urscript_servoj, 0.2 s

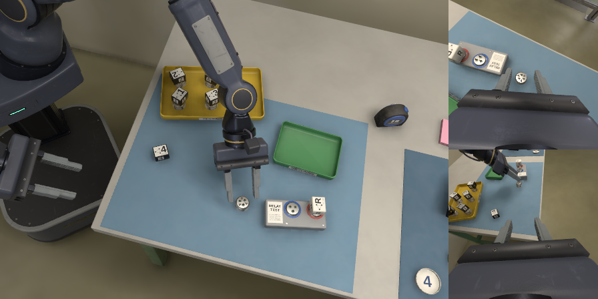R joints -45 45 -20 116 -50 -31 26, 455 136 157, 41 73 -55, 87 -49 0, 48. L joints 42 44 10 82 40 24 85, 604 447 64, 66 -22 -72, -31 -95 0, 47. Torso joints 514. Camera 808 243 865, -36 24 -90, 46 89 6
servoj([-0.7913, 0.7872, -0.3468, 2.0161, -0.8789, -0.5326, 0.4473]) # right
rq_move(145) # right
servoj([0.7347, 0.7649, 0.1669, 1.4270, 0.6918, 0.4159, 1.4840]) # left
rq_move(145) # left
set_torso([0.514])

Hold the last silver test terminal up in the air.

servoj([0.7478, 0.7671, 0.1864, 1.4329, 0.7060, 0.3950, 1.4662]) # left
